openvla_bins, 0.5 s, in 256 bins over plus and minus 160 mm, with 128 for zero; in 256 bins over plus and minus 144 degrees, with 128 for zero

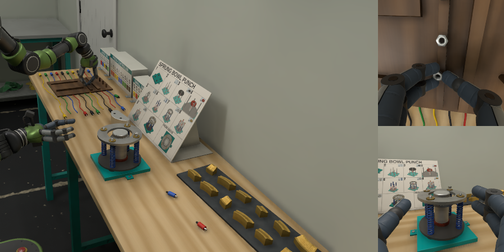R -404 3 1331, 97 -19 18, 24 36 -90, 86, tips 0 -52 146, 12 51 146, -12 51 147. L -538 -229 2072, -19 90 39, 86 -4 51, 2, tips 0 9 144, 12 -10 146, -12 -9 146. Base. Camera 783, 9 -89 -44

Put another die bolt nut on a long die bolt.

128 128 128 128 128 128 174 128 128 128 128 128 128 128 128 128 134 109 111 128 129 128 0 128 126 127 128 129 128 128 129 128 128 128 128
